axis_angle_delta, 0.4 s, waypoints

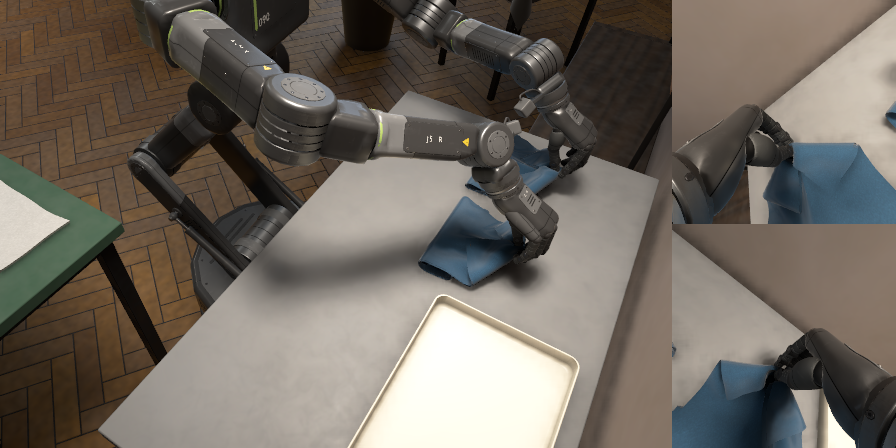R 667 -139 56, 5 0 -100, 100 -6 5, 0, tips 16 41 125, 22 53 126, 3 49 126, -13 46 122, -28 49 109. L 681 91 59, 5 0 -100, -100 7 -5, 0, tips 18 -39 125, 21 -53 126, 8 -50 127, -12 -47 122, -27 -49 109. Base. Camera 640 -800 767, -30 58 -75, 88 48 1

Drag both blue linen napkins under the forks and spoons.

right position: 4.4 -0.3 -2.7; rotation: -0.23 -0.90 -0.36 1.2; thumb: 0.3 3.7 -1.9; index: -0.4 -2.1 -1.0; middle: 0.2 -1.0 -0.5; ring: 0.0 0.0 0.0; little: 0.0 0.0 0.0
left position: 4.6 -0.3 -2.8; rotation: -0.13 -0.99 0.08 0.9; thumb: 0.2 -3.8 -2.0; index: -0.2 2.1 -1.0; middle: -0.3 1.2 -0.7; little: 0.0 0.0 0.0
base: 0.0 -0.1 0.0
